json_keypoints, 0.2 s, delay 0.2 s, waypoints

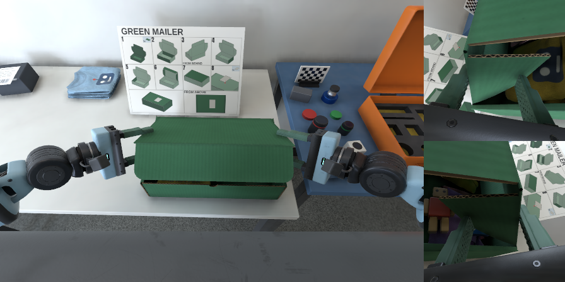R 447 -175 941, 55 76 -33, 53 -1 85, 57. L 456 163 939, 53 -77 -34, -52 2 -85, 57. Base. Head 0 54. Camera 145 0 1377, 58 0 -81, 0 -100 0
{"right": {"points": [380.2, -266.8, 980.8, 426.4, -174.8, 908.2, 467.0, -175.6, 973.7]}, "left": {"points": [392.0, 255.3, 980.7, 436.0, 163.3, 906.8, 476.0, 161.9, 972.1]}, "base": [0.0, 0.0, 0.000], "head": [0.001, 0.947]}

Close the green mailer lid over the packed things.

{"right": {"points": [386.0, -267.9, 990.3, 428.5, -180.2, 910.4, 468.9, -174.2, 975.6]}, "left": {"points": [382.6, 270.3, 986.7, 425.5, 178.3, 912.4, 466.4, 177.0, 976.5]}, "base": [0.0, -0.1, 0.000], "head": [0.001, 0.944]}
